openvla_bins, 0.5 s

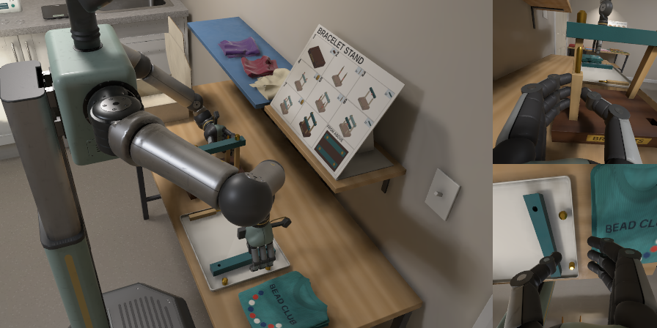R 27 267 1306, -3 79 61, 38 57 -72, 40, tips 0 -30 145, 23 28 147, 0 28 146, -23 28 147. L -74 -58 1734, 46 58 -68, -89 25 -39, 10, tips 0 16 144, 23 -12 146, 0 -12 146, -23 -12 146. Base. Camera 1113, 3 -79 -61

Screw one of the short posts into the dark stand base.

128 128 128 128 128 128 81 128 128 128 128 128 128 128 128 128 128 128 128 128 130 129 128 128 128 0 128 128 128 128 128 128 128 128 128 128 128 128 128 128 128
